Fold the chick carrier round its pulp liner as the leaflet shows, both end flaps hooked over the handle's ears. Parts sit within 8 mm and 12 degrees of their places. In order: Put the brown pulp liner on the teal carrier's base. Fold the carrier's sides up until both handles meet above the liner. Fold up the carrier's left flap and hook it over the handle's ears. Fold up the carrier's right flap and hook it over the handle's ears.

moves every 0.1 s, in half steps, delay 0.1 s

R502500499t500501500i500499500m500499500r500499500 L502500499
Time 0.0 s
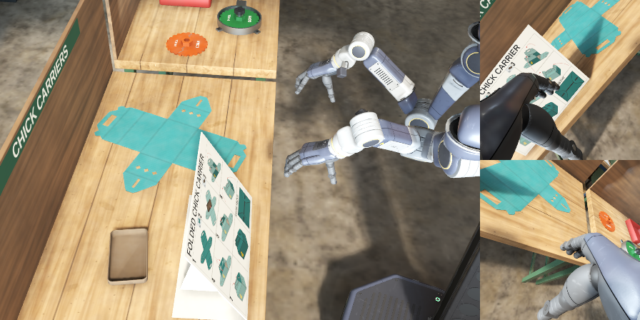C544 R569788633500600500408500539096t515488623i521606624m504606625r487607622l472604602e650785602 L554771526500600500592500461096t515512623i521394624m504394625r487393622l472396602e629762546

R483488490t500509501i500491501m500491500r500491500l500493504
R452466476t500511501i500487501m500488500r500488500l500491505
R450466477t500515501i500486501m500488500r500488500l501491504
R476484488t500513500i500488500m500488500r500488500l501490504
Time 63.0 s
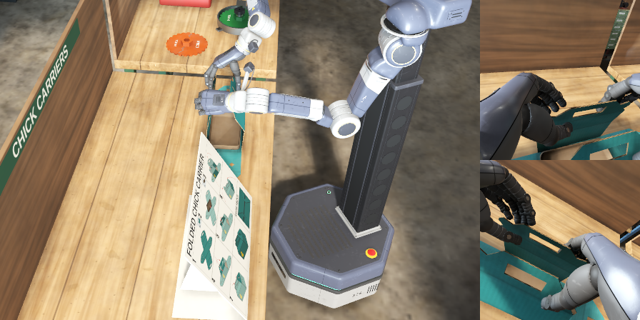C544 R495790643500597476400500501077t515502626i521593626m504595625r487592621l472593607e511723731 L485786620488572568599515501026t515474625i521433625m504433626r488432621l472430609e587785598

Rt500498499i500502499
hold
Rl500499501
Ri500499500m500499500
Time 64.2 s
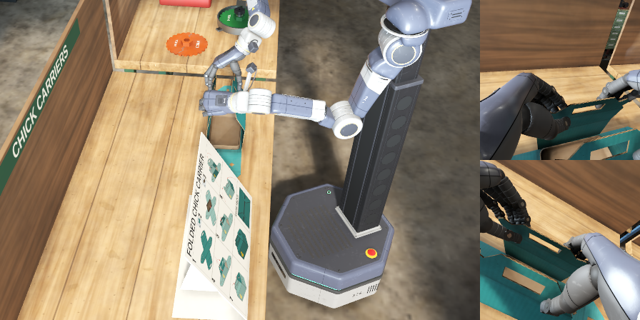C544 R495790643500597476400500501080t515499625i521594625m504594625r488592621l473591609e511723731 L487787620488572568599515501006t515464625i521442625m504444626r488440621l472440609e588785598

Rt500496500i500504500m500504500r500507500l500508497 Lt500495500i500505500r500504500l500505500
Lt500497499i500503500m500503499r500506500l500507500
Rt500496500 L503502501t501488495i499506497m501507498r500509500l500503500
L504508500t502478489i499511494m501509497l501502499
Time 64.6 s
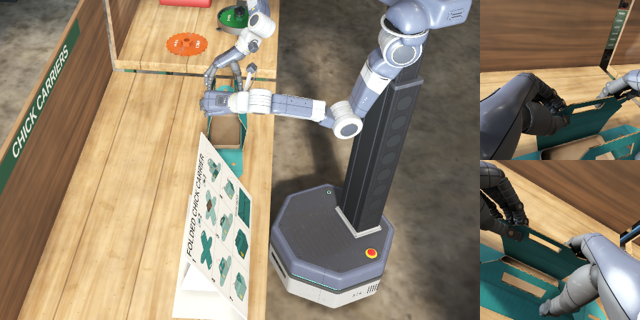C544 R495790643500597476400500501088t515495624i521598625m504598625r487598622l473597606e511723731 L486787620488572568599516501000t515461625i521447626m504446625r488446622l472447610e588786598

L503512501t503472486i499513493m501508496r500503499l501502499
L502514499500500496500r501505498
Rt500501500 L500520500502500488500t502475488l500501500
Rt500502500 L496526500501500482500
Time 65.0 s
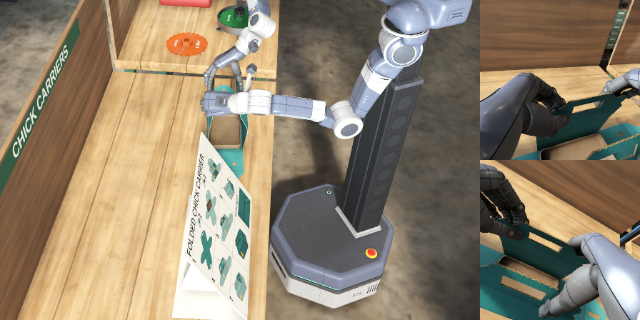C544 R496790643500597476400500501090t515493624i521598625m504598625r487598621l473597606e511723731 L487787620489572568599515501000t517459623i522447625m505448625r488448622l473449609e588785598

L496528500500500483500t501475488
Rt501502500
Rt501502500 L501526502499498492500
Rl499502499
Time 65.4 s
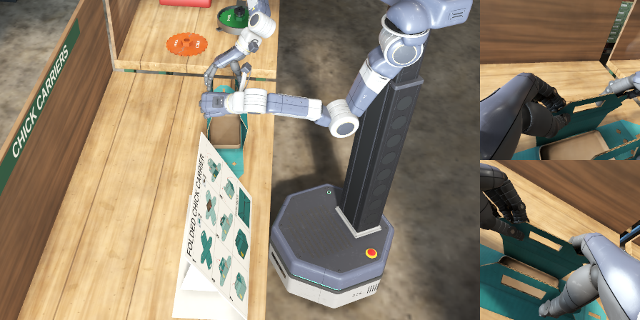C544 R496790643500597476400500502089t515494624i521599625m504598625r487598621l473598606e511723731 L486788620494572569600508500000t518459624i522448624m505448625r488448622l473448609e585784598

Rt500502500
hold
Ri500498500
hold
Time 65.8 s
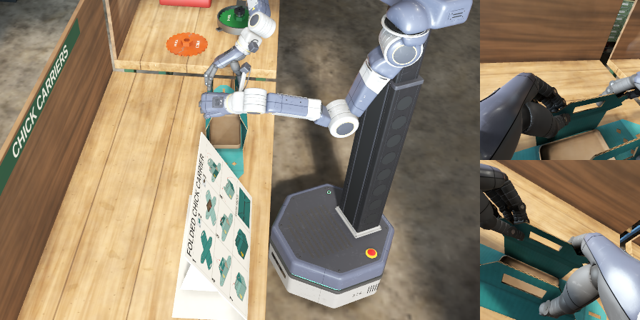C544 R496790643500597476400500501088t515496624i521599625m504598625r487598621l472598606e511723731 L486788620494573569600507501000t518459624i522448624m505448625r488448623l473448609e585784598

Ri500498501
hold
Rt500501501l500501500
Ri500499500
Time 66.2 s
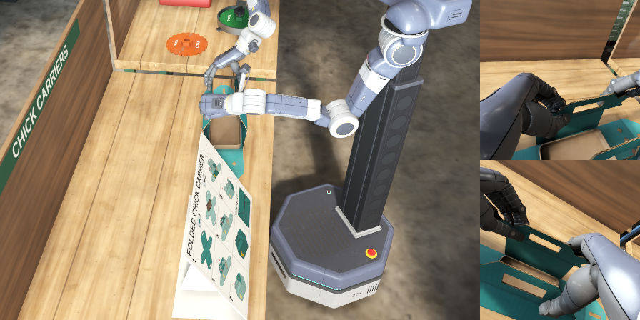C544 R496790643500597476400500501087t515496624i521598626m504598625r487598621l472598606e511723731 L486789620495573568600507501000t518459624i522448624m505448625r488447623l473448609e585784598

hold
Rt500501500 L507516501
L512518502
L514520503
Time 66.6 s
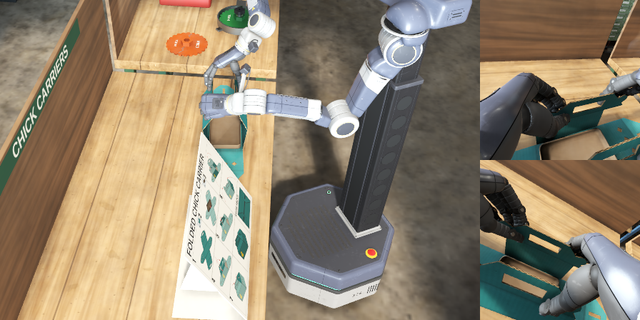C544 R496790643500597476400500501087t515496625i521597626m504598625r487598621l472599605e511723731 L486790620495573568600507501000t518459624i522448624m505448625r488447623l473448609e585784598

Ri500501500 L512520502500498496500
L510522503
L509522501501498493500
Lt502474488r500505498l500501500
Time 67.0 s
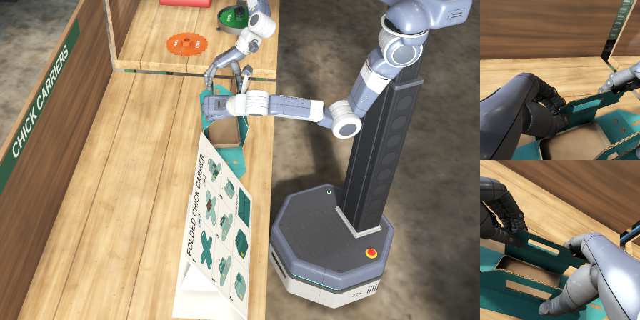C544 R496790643500597476400500501087t515496624i521598626m504598625r487598621l472599605e511723731 L488792620495573568600506501000t517459624i522448624m505449625r488448622l473449609e587785598

hold
hold
hold
R500500500500498500500t500507500i500494500m500494500r500493500l500497501 L502508499t501483493i499508497m500504498r500502499
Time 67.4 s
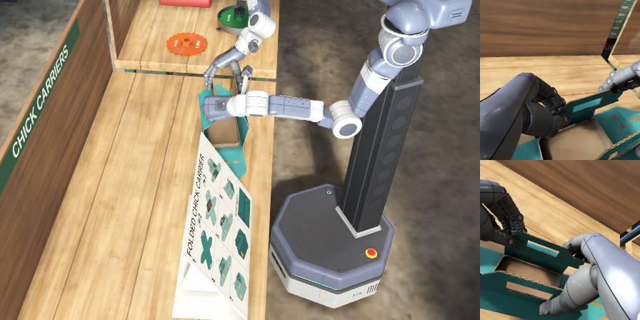C544 R496790643500597476400500501087t515496624i521598626m504598625r487598621l472599605e511723731 L488792620495573568600505501000t517460624i522448624m505449625r488448622l473449609e587785598

R498500501500496500500t500512500i500488500m500488500r500488500l500493503 L500502500t500497499i500501500m500501500r500501500
R496500502503494501500t500501500i500501500m500498500r500499500l500496502 L500494500501500497500t500501500i500499500m500499500r500499500l500498500
R497500503503492501500t500507501i500500501m500502500r500498500 L502484495t500502500i500497500m500497500r500497500l500497500
R495502504502490499500t500517501i500496501m500501500 L504464483501496497500t500502500i500495500m500496500r500496500l500495500
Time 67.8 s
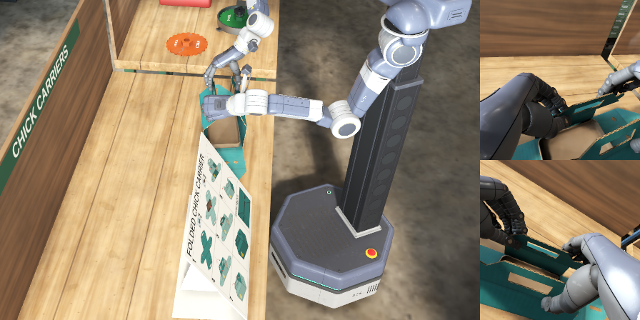C544 R495790643500597477400500498076t515502625i521593626m504592626r487593622l472594607e511722731 L488791620496573568600504501000t517463625i522447624m505448625r488446622l473449609e587785598

R493500503503490501500t501528499i500487501m500496500r500496500 L508450467502492499500t499505499i500493500m500492499r500492500l498492500
R493500503503490501500t501523499i500489501m500495500r500495500 L518448448500488500500t499509500i500491501m500489500r500491499l499487500
R494500502502490499500t501520495i500483498m500488499r500496500l501494502 L527454433500486500500t498507500i499493501r500492499l498489500
R494500502502490499500t500508497m500486499r500497500l500486502 L539466421500484500500i499495501l500493500
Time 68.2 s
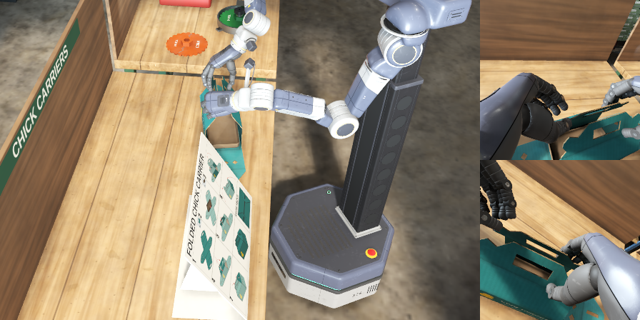C544 R493790644502598478401500490045t516526625i521583627m504589625r487589621l472594607e512720733 L490781611492573568600503508016t516469624i522439625m505438625r488438622l472438609e585784596

R494500500501492502500t499500499r500498500l500484501 L546480421500482500500t499501500
Ri500495499m500490500r500498500l500484500 L532492450500488500500l501499500
Rt499496501i500497500 Lm499500500
Rt499497501i500499500l500494500
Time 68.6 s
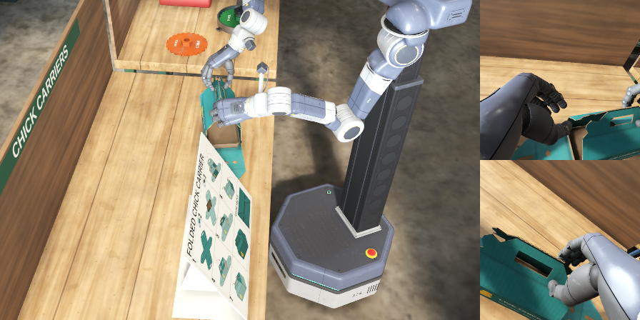C544 R492790644503598479401500485029t516529623i521572625m504574625r487587621l472575609e513718735 L496777598484573566598504519021t515471624i521436626m505435625r488435621l472433609e588785594

Rr500499500l500496500 L501500502
Rm500499500
Rt500499500l500498500
R504502500
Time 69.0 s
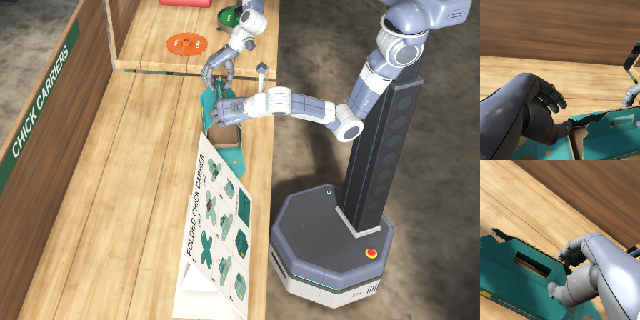C544 R492790644503598479401500485031t515526624i521571625m504572625r488586621l472570609e513718735 L496777598485573566598504518021t515471624i521436626m504435625r488435621l473433609e587785594

R504502500t500499500l500499500 L503500501
hold
Rt500499500
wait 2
R502502499t501506499i500497500m500499500r500499500 L537514489502496499500
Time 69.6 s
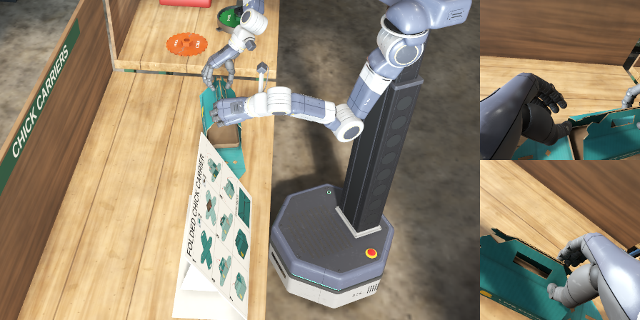C544 R492790644503598479401500485032t515524624i521571625m504572625r488586621l472569609e513719735 L496777598485573566598504518021t515471624i521436626m504435625r488435621l473433609e588785594

Rt501516497i500492499m500496500r500498500 L573528477504492498500
R502502499t502525493i500487497m500493498r500496500 L584534472504490498500
R501504497t502523493i500487497m500492498r500496500 L582538473504490498500
Rt502518493i499486496m500493498r500496500l500497500 L576546474504492498500
